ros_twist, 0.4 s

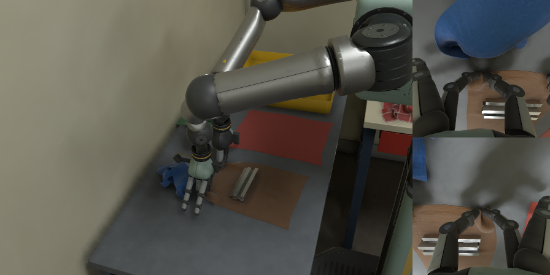R 506 -3 19, 1 -1 -100, 5 -100 1, 3, tips 0 -12 145, 23 101 130, 0 8 147, -23 101 130. L 517 149 18, 0 1 -100, -10 -100 -1, 4, tips 0 13 144, 23 -100 132, 0 -9 147, -23 -103 129. Base. Camera 96 1051 998, 32 -72 -61, -93 -35 -7

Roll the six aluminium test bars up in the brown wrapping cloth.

right_twist: {linear: {x: 0.000, y: 0.007, z: -0.002}, angular: {x: 0.00, y: 0.00, z: 0.00}}
right_gripper: {position: 0.000}
right_thumb: {thumb_x: 0.000, thumb_y: 0.011, thumb_z: -0.005}
right_index: {index_x: 0.000, index_y: -0.005, index_z: 0.001}
right_middle: {middle_x: 0.000, middle_y: -0.015, middle_z: -0.007}
right_ring: {ring_x: 0.000, ring_y: 0.000, ring_z: 0.000}
left_twist: {linear: {x: 0.001, y: -0.008, z: 0.001}, angular: {x: 0.00, y: 0.00, z: 0.00}}
left_gripper: {position: 0.000}
left_thumb: {thumb_x: 0.000, thumb_y: -0.008, thumb_z: 0.002}
left_index: {index_x: 0.000, index_y: 0.000, index_z: 0.000}
left_middle: {middle_x: 0.000, middle_y: 0.006, middle_z: 0.000}
left_ring: {ring_x: 0.000, ring_y: 0.000, ring_z: 0.000}
cmd_vel: {linear: {x: 0.000, y: 0.000}, angular: {z: 0.000}}
